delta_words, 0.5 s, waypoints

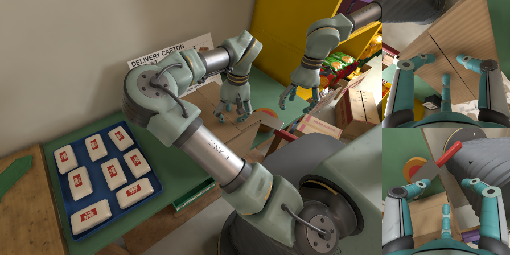R 366 532 531, -3 99 -17, -21 -17 -96, 70, tips 0 -43 147, 37 21 147, -37 21 147. L 122 513 465, 0 100 0, -85 0 -52, 50, tips 0 33 147, 28 -17 146, -29 -16 146. Base. Camera 733, -1 78 63, 100 2 0

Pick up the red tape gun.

R right 27 down 73 near 19 tipaway 5 cw 22 tipright 13 close 1t500500500i499500500m500500501 L left 1 down 2 tipaway 0 open 1t500499500i502500501m501500501 B500500500
